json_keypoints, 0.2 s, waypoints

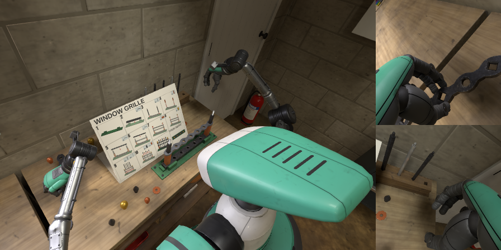R 522 -386 274, 0 3 -100, 94 -33 -1, 39, tips 15 20 124, 24 74 125, 6 74 125, -10 40 66, -21 39 59. L 590 321 70, 1 0 -100, -32 -95 0, 21, tips 15 -29 124, 25 -65 125, 6 -65 125, -9 -41 59, -19 -36 59. Base. Camera 98 321 815, 41 -57 -71, -71 -69 15
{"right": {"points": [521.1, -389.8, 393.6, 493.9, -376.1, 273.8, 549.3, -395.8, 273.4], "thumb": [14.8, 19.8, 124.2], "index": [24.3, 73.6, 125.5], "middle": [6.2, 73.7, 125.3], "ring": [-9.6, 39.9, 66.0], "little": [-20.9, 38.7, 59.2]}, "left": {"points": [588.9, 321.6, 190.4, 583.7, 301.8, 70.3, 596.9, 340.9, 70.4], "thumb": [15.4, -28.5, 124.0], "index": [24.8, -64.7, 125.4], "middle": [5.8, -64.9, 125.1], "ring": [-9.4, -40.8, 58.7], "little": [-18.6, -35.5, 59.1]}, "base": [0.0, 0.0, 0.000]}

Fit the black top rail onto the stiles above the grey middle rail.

{"right": {"points": [520.6, -390.2, 393.5, 493.3, -376.4, 273.7, 549.1, -396.3, 273.4], "thumb": [14.6, 19.9, 124.3], "index": [24.3, 73.7, 125.5], "middle": [6.3, 73.4, 125.3], "ring": [-9.7, 40.0, 66.2], "little": [-20.7, 38.6, 58.8]}, "left": {"points": [599.7, 313.3, 236.9, 595.8, 300.8, 116.9, 606.2, 325.0, 116.9], "thumb": [19.3, -61.3, 109.9], "index": [20.9, -46.9, 118.7], "middle": [5.3, -48.1, 117.5], "ring": [-9.6, -40.9, 58.2], "little": [-17.6, -35.7, 59.4]}, "base": [0.1, 0.0, 0.000]}
